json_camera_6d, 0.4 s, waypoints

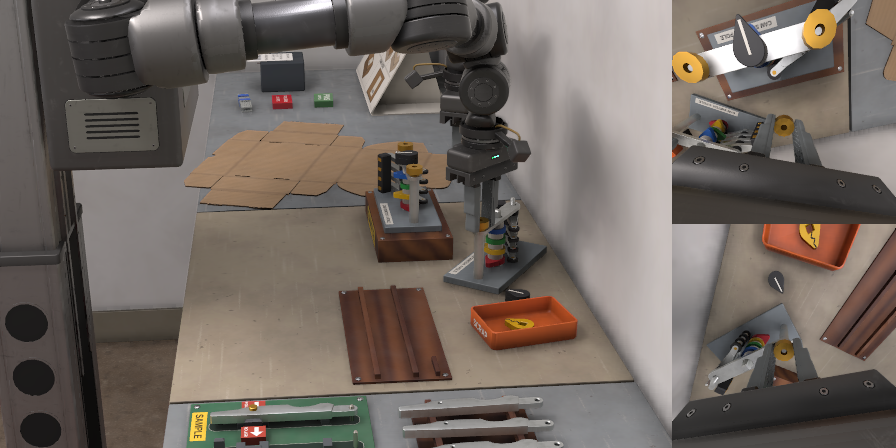R 217 -5 1686, 2 93 37, -73 26 -63, 25. L 211 -111 1874, 2 93 37, 40 -35 85, 25. Base. Camera 730, -2 -93 -37
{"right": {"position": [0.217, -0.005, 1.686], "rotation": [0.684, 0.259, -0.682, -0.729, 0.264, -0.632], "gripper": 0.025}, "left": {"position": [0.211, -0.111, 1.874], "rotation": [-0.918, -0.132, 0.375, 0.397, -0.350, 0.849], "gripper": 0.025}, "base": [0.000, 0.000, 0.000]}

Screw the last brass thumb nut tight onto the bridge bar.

{"right": {"position": [0.218, -0.005, 1.687], "rotation": [0.695, 0.256, -0.672, -0.719, 0.267, -0.642], "gripper": 0.035}, "left": {"position": [0.212, -0.111, 1.874], "rotation": [-0.918, -0.132, 0.375, 0.397, -0.350, 0.849], "gripper": 0.015}, "base": [0.000, 0.000, 0.000]}
